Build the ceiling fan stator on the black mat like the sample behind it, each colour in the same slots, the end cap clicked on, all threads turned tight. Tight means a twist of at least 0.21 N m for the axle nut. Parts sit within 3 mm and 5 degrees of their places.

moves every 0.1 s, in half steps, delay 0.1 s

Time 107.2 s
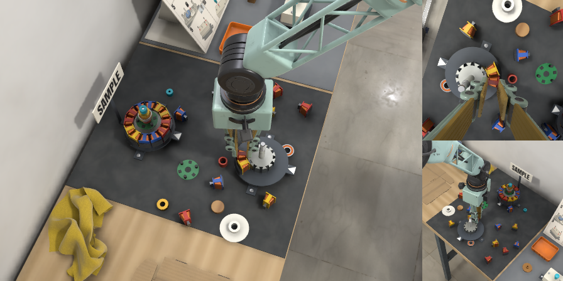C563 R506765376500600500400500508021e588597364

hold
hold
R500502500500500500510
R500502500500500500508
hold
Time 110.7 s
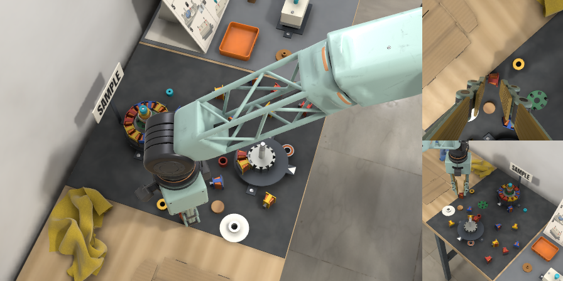C563 R474767338500600500465500594037e574619340

R502518501
R500518500
R500512500
R500508500
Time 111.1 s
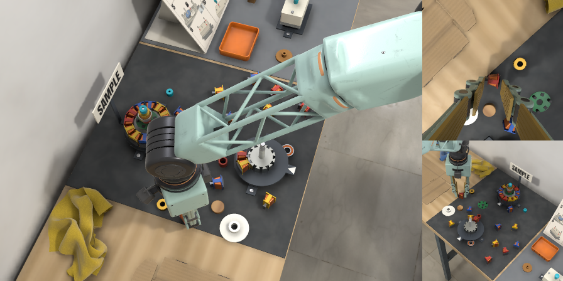C563 R474770338500600500466500594037e573621340

hold
hold
hold
R500500500500500500476
hold
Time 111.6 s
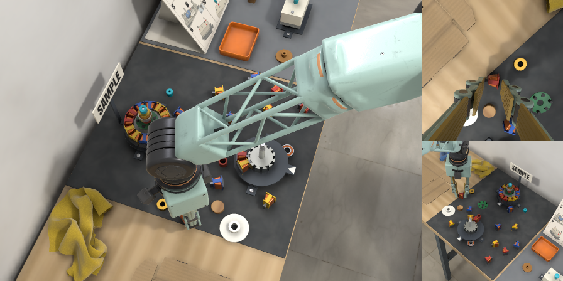C563 R474771338500600500466500594036e572621340

hold
hold
hold
hold
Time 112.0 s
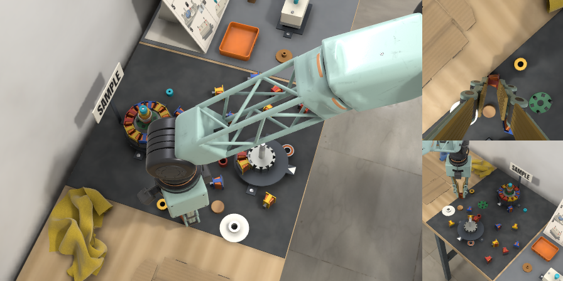C563 R474771338500600500466500594021e572621340

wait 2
R500488500
R503476503500498500500
R513452516500494500500
R526438532500488500500
R545434555498478499500
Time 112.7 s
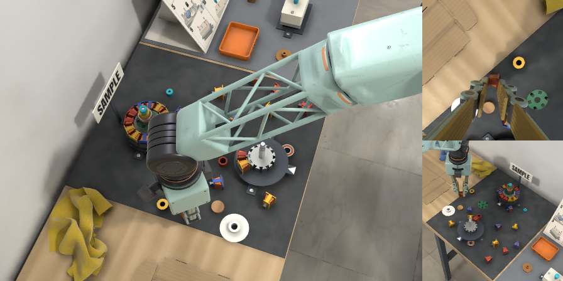C563 R475766339499600500463500593021e574617341

R561446574499470497500
R571470587500466496500
R577484593501464496500
R578496596501462496500
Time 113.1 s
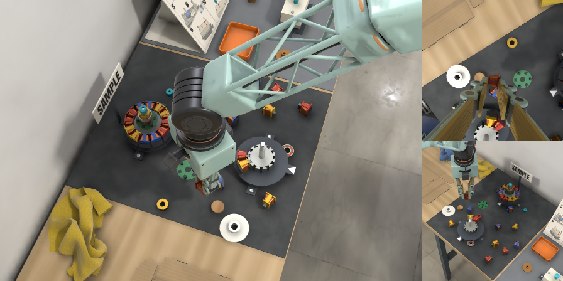C563 R487755354498600499445500584021e584601350

R578498596501462496500
R569498586501466496500
R561500574501472496500
R542500551503480497500
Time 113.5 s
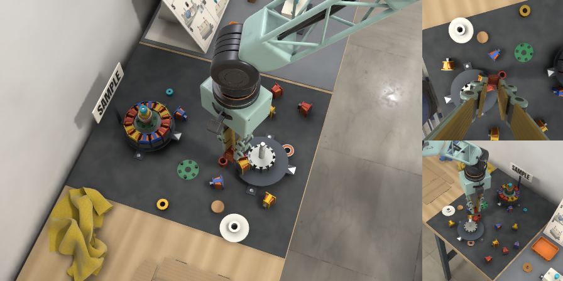C563 R503755374498600499424499565021e592592362

R527502530503486497500
R510504513
hold
hold
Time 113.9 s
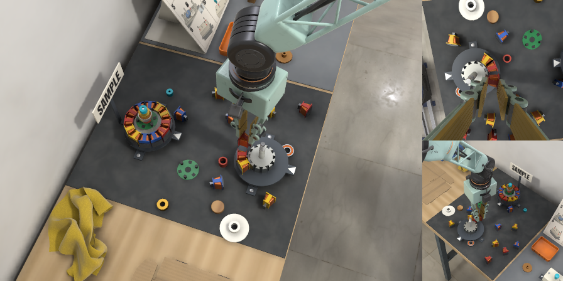C563 R510755382499600499417500556021e595589367

R499500497501500498500
hold
hold
R500504500
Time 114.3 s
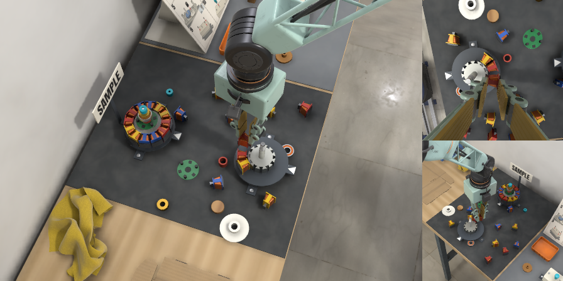C563 R509755382500600500417500556021e594590366

R500510500
R500518500
R500522500
R500526500
